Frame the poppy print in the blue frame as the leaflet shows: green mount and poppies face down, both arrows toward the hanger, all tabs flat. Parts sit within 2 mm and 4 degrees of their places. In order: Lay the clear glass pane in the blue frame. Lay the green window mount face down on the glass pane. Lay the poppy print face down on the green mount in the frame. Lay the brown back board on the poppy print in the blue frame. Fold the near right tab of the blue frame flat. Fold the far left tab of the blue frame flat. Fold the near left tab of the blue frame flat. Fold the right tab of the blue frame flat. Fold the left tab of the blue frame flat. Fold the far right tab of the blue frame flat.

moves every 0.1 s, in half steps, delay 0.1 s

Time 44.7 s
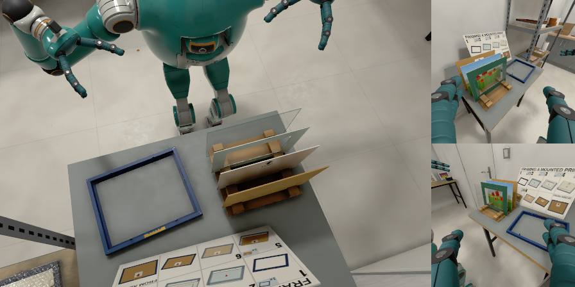C565 R429655369580536452447503415126t500425646i512574647m488574647e366704417 L554636388452538421414496551126t500575645i512426647m488426647e626647485

hold
B500500494
B500501480
B499503462
B499504447
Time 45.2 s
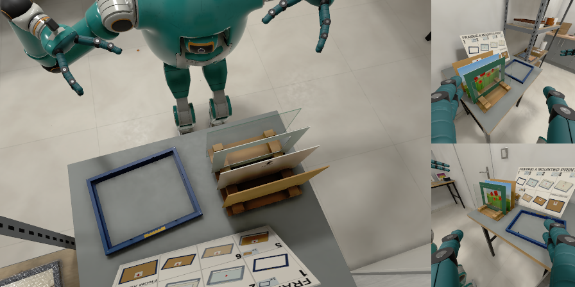C565 R426655371578536449444503417126t500425646i512574647m488574647e365704420 L552636385449538423416496554126t500575645i512426647m488426647e626647481

B499505442
B499504447
B499503460
B499501478
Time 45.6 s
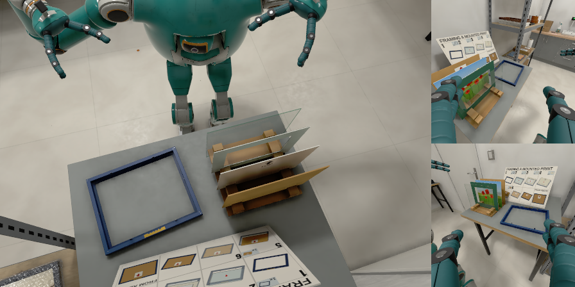C565 R414655383569536437431503427126t500425646i512574647m488574647e362704441 L541636377437538433426496567126t500575645i512426647m488426647e630647459

hold
hold
hold
hold
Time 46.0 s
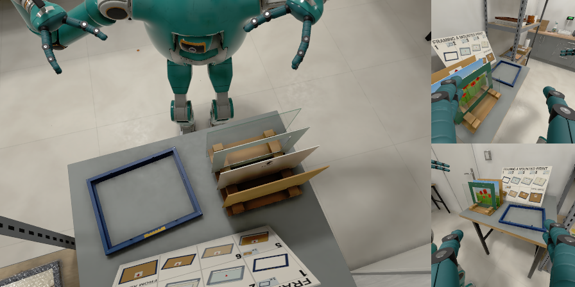C565 R412655385567536435430503429126t500425646i512574647m488574647e362704446 L539636376436538434427496569126t500575645i512426647m488426647e630647454

hold
R502498500500500498500t500501500i500499500m500499500 Lt500499500i500501500m500501500
R511494496504494489500t500509500i500491500m500491500 L506502497t500491500i500509500m500509500
R524488489510486478500t500512500i500488500m500488500 L513506491500502500500t500488500i500512500m500512500
R543474479518476458500t500511499i500489499m500489499 L525514483498504502500t500489500i500511500m500511500
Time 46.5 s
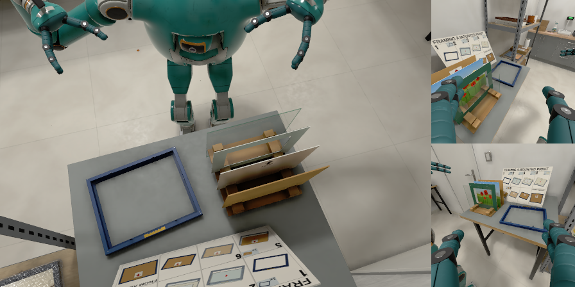C565 R414654385569535437431506428125t500428646i512570647m488570647e362704446 L539636376436538434427496569126t500572646i512429647m488429647e630647455

R559460468526468436500t500508499i500490499m500490499 L535518479498506502500t500492500i500511500m500511500
R559452460538466423500t500506500i500489500m500489500 L540522476498508502500t500494500i500511500m500511500
R550452456548466419500t500506500i500488500m500488500 L542522474498508502500t500494500i500511500m500511500
R537454448555470418500t500506500i500488500m500488500 L542522474498508502500t500494500i500511500m500511500
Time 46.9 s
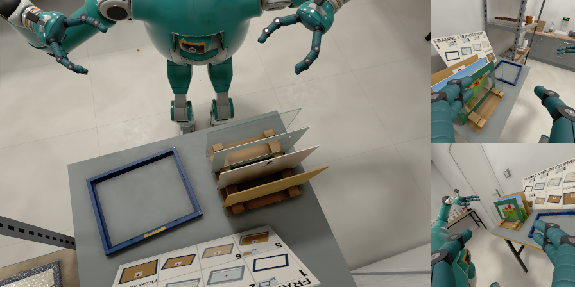C565 R425646379591511459459546421097t500441645i512555646m488555646e363706437 L546640372432537437431496572098t500559646i512445647m488445647e630653458

R527460442562474421500t500507500i500488500m500488500 L542522474498508502500t500493500i500511500m500511500
R518466435567474424500t500508500i500488500m500488500 L542522474496506503500t500492500i500511500m500511500
R511474433570476429500t500509500i500488500m500488500 L542522474496506503500t500492500i500512500m500512500
R505480430575474433500t500509500i500488500m500488500 L544524473498508502500t500491500i500512500m500512500
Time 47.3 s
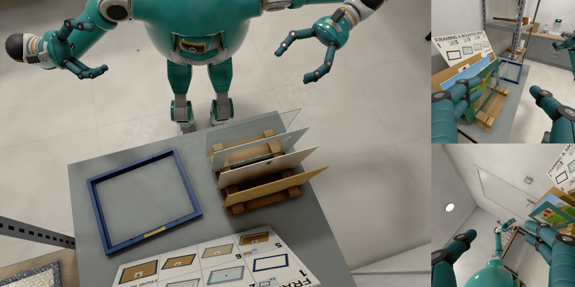C565 R432637367592471475513585450075t500449646i512541647m488541647e368711429 L555644366428534440435496576076t500551646i512458647m488458647e630658459

R503484430577472434500t500509500i500488500m500488500 L544522473498508502500t500491500i500512500m500512500e499508494
R503488432576470439500t500509500i500494500m500490500 L542522474498506500500t500491500i500512500m500512500
R506492436576466442500t500512500i500495500m500495500 L542522474498506500500t500489500i500513500m500513500
R508500437577462444500t500512500i500496500m500497500 L539524472498508502500t500488500i500506500m500506500
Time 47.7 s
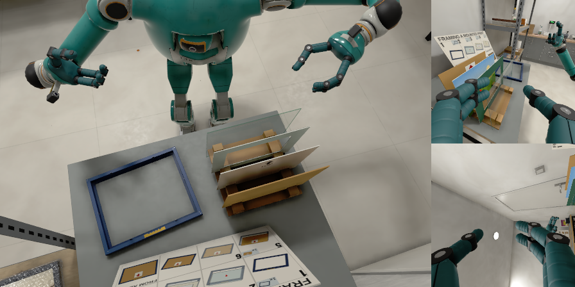C565 R434632352578445469560580508050t500460646i512528647m488527647e371713425 L564649361424532444440496580051t500540646i512472647m488472647e630661458

R513504438579460444500t500512500 L535522471498508502500t500487499i500506499m500506499
R516512438579458446500t500505499i500494499m500494499 L530522468498506502500t500487499
R522516443578458450500t500503500i500499500m500499500 L526522466498506502500t500497499i500504499m500504499
R528520446578456452500t500505499i500497499m500497499 L524522467498508502500t500492497i500509498m500509498
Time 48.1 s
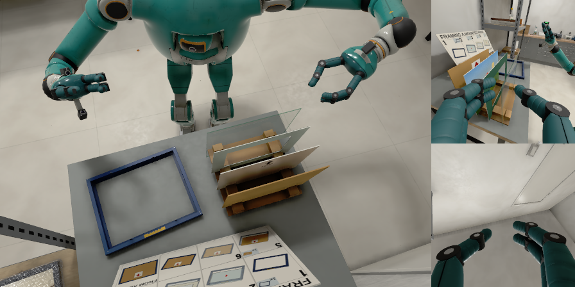C565 R436633338565438455572530563033t500474645i512523646m488523646e370710421 L572654355420530448444496583028t500525646i512481646m488481646e630664454

R535524450578452452500t500502500i500502500m500502500 L524522465498508502500t500497500i500499500m500499500
R541524458578452452500 L522522465498506502500t500492498i500503499m500503499e501492473
R546522465578450452500 L522522465498506502500t500501501i500497501m500497501e500488469
R550518476577448455500 L522522465498506502500t500499500i500501500m500501500
